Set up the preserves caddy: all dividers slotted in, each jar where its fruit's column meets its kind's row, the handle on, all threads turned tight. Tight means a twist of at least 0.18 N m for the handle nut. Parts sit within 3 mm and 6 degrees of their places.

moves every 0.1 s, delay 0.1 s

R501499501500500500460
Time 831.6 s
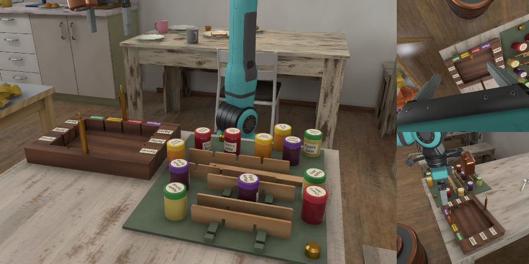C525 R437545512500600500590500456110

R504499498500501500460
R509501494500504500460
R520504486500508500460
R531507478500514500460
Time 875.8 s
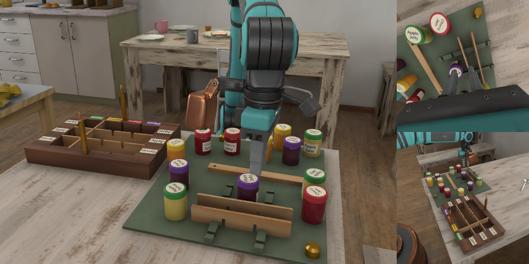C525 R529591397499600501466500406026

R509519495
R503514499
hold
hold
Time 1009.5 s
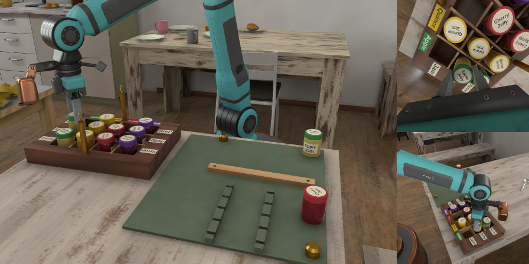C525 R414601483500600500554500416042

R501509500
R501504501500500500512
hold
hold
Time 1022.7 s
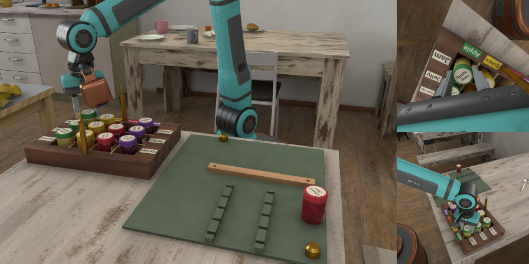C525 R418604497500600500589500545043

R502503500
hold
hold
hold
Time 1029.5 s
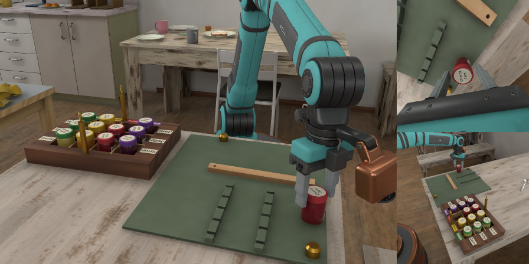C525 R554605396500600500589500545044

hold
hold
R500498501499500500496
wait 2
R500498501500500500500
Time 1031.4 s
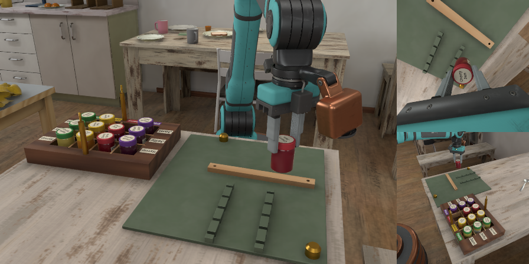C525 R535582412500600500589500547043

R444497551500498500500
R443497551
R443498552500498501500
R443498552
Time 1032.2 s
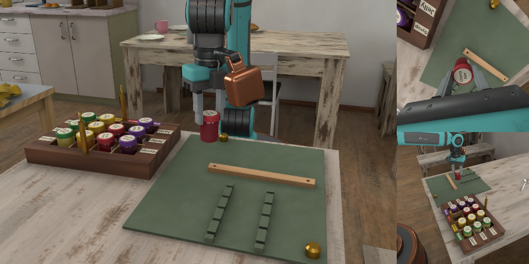C525 R500581443500600499587500549043

R444498551
R444499552501498501500
R443498552
R443499551
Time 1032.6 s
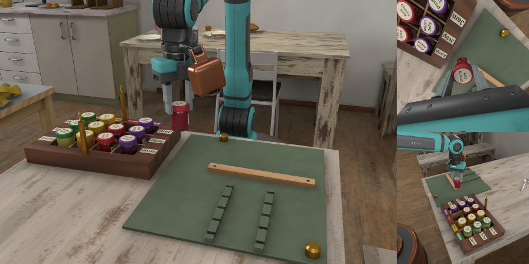C525 R483581458501600499586500551043

R443498551500499501500
R443499551500498501500
R444499551
R446503549
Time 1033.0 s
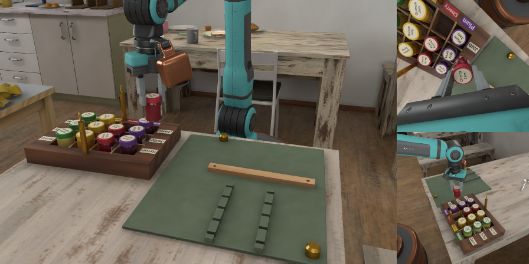C525 R465581474500600499585500553043

R450509546501499500500
R460519536501499500500
R472528526
R484530515
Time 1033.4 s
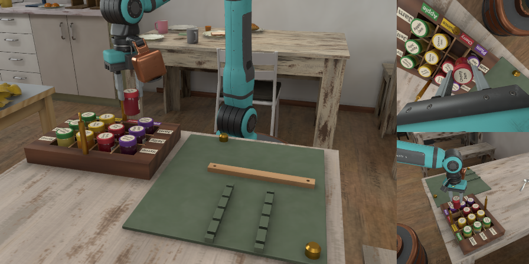C525 R450585487501600500584500554043

R492527507
R498517503
hold
hold
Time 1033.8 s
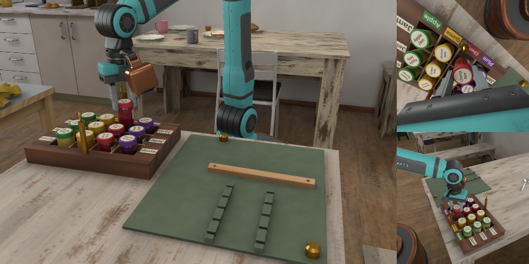C525 R447593489500600500584500554043

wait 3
R501499500
hold
R502500500
hold
R501499500
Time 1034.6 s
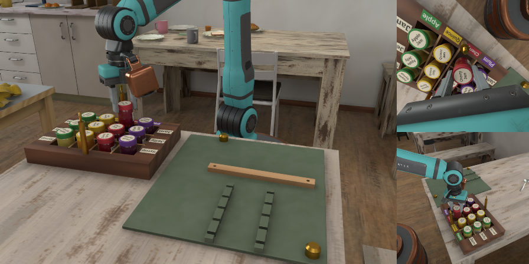C525 R447594489500600500584500554043

hold
hold
R501503500
R501509501
R500519501
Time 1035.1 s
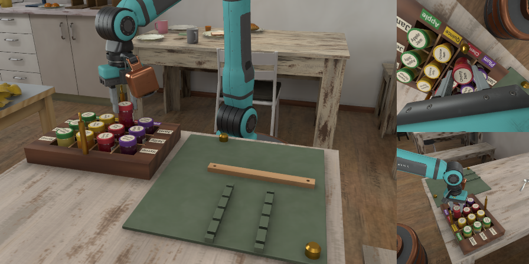C525 R447595489500600500584500554043

R500526501
R500526500
R500521500
R501514500
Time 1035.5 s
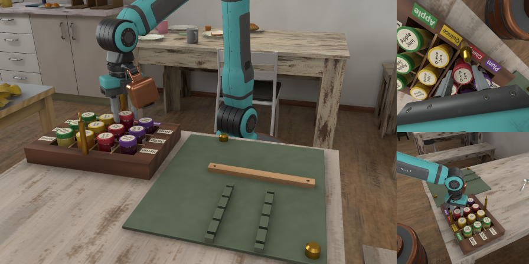C525 R447603489500600500584500554043

R501508501500500500511
R501503501
hold
hold
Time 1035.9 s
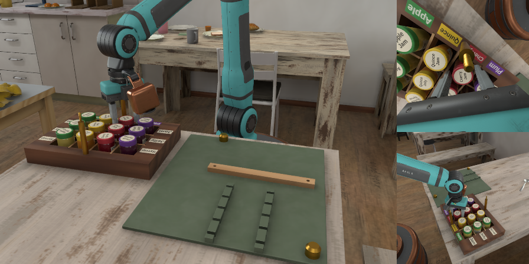C525 R447605489500600500584500554054

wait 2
R501492500
R501485500
R501476500
R502471500499499501491
R510474495499498501500
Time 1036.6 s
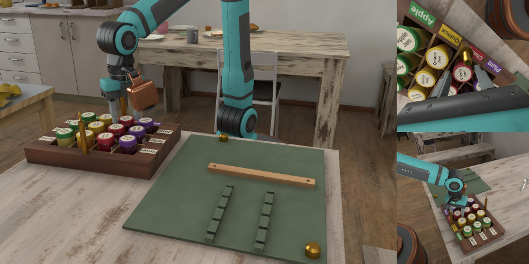C525 R447601489500600500584500554053

R520481489500495500500
R535489478500492500500
R547495470500489500500
R557498465500488500500
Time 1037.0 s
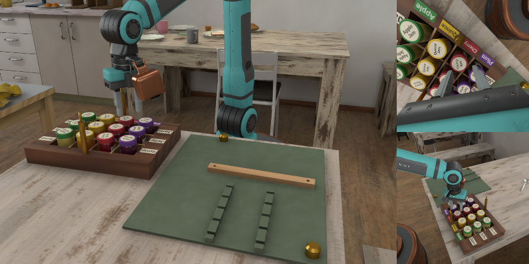C525 R453595485500600500581500558045

R562498462500487500500
R563499461500486500500
R564499460500485500500
R564499460500485499500
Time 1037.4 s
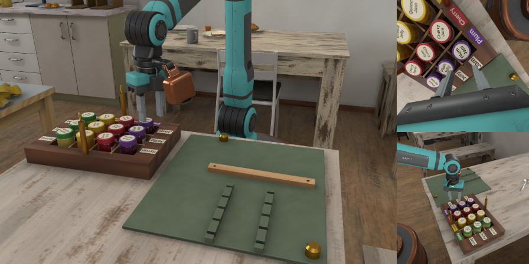C525 R472595474499600500572500569045

R564499460500486499500
R564499460499486499500
R564499460499486499500
R564499460499486499500
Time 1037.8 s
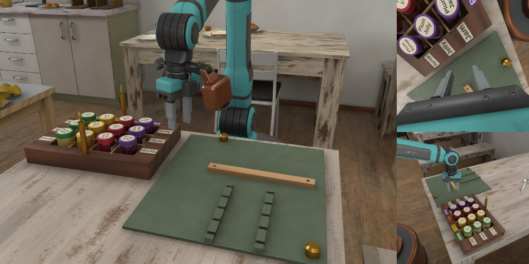C525 R491595461499600500561500579045

R564500460500486499500
R564501460500486500500
R564502460500485500500
R563506461500486499500
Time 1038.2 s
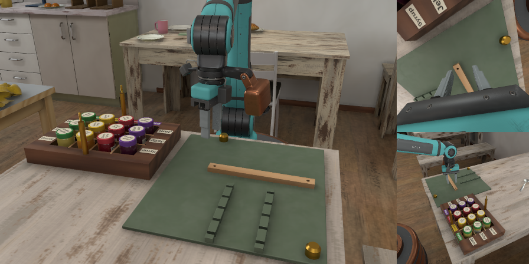C525 R511595449499600500548500588045

R560509463499486499500
R549516470499489499500
R536520478499492499500
R521523487500495499500
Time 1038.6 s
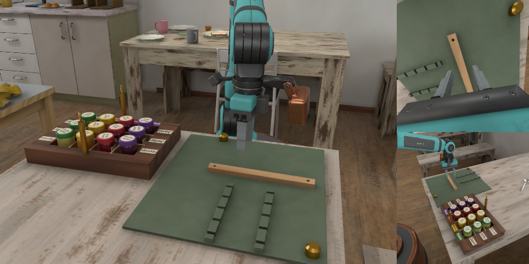C525 R529599438499600500535500594045

R510521494
R504515498
hold
R500502501
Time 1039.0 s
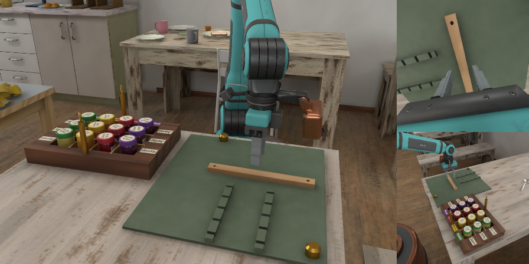C525 R533605435500600500532500595045

hold
hold
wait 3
R498498502
hold
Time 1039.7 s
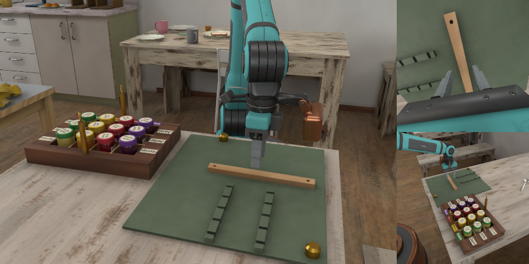C525 R533606435500600500532500595045

hold
hold
hold
R499503501
R499508501
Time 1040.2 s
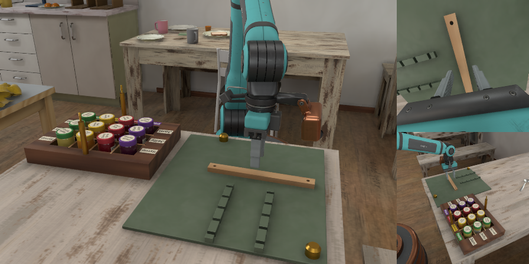C525 R532606435500600500532500595045

R499518501
R499524501
R499525501
R499520501
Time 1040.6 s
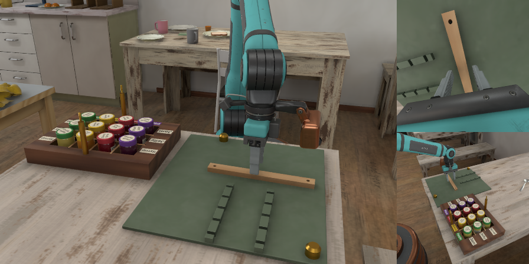C525 R532612435500600500532500595045

hold
hold
R500501501
R500500501500500500460
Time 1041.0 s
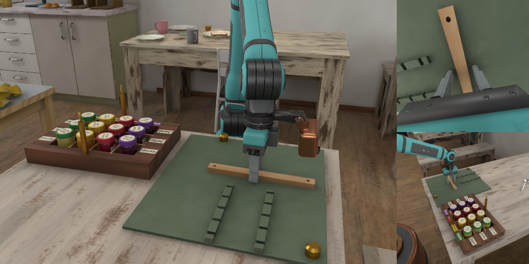C525 R532615435500600500532500595045

R500499501500500500460
R500499501500500500460
R500498501499500500477
hold
